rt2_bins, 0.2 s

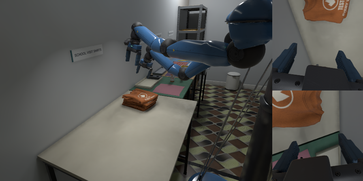R 701 -326 225, 34 -4 -94, 94 -1 34, 94. L 691 -121 375, 19 6 -98, -90 40 -15, 93. Base. Camera 166 894 619, 41 -83 -37, -90 -43 -3

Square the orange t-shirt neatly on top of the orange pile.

0 128 128 128 128 128 128 1 127 124 135 136 127 116 3 128 128 128
